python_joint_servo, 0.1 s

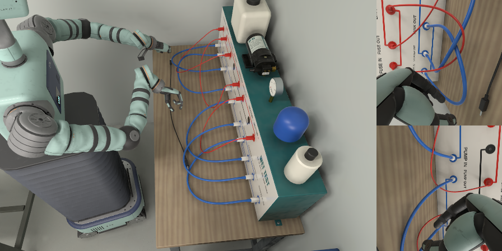R joints 53 3 -54 79 41 -138 92, 503 -22 107, 6 -61 -79, 100 6 3, 13, tips 13 22 104, 13 57 105, 5 37 62. L joints 30 54 -33 104 35 -79 38, 546 356 113, 23 56 -80, -94 34 -4, 12, tips 13 -22 105, 13 -57 106, 5 -36 62. Torso joints 294. Base. Camera 342 -723 1011, 17 54 -82, 96 -29 0
right.servo_j([0.932, 0.049, -0.943, 1.380, 0.711, -2.401, 1.600])
right.gripper.move(0.013)
right.move_thumb(0.013, 0.022, 0.104)
right.move_index(0.013, 0.057, 0.105)
right.move_middle(0.005, 0.037, 0.062)
left.servo_j([0.520, 0.942, -0.572, 1.818, 0.617, -1.381, 0.658])
left.gripper.move(0.012)
left.move_thumb(0.013, -0.022, 0.105)
left.move_index(0.013, -0.057, 0.106)
left.move_middle(0.005, -0.036, 0.062)
torso.move(0.294)
base.move(0.000, 0.000, 0.000)

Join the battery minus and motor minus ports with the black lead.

right.servo_j([0.959, -0.054, -0.974, 1.157, 0.691, -2.388, 1.750])
right.gripper.move(0.012)
right.move_thumb(0.012, 0.021, 0.104)
right.move_index(0.012, 0.057, 0.105)
left.servo_j([0.466, 0.907, -0.572, 1.753, 0.497, -1.359, 0.737])
left.move_index(0.013, -0.058, 0.105)
